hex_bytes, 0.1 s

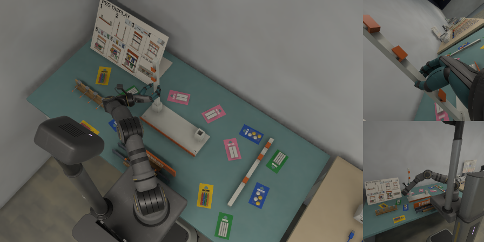R -62 1449 865, 59 -1 81, 81 -1 -59, 15, tips 13 26 105, 20 54 105, 6 53 105. Base. Camera 2453, 3 90 43, 100 -4 0

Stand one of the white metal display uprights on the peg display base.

7BE7FB7FE800800800FEB800800800800800800800800800800800800
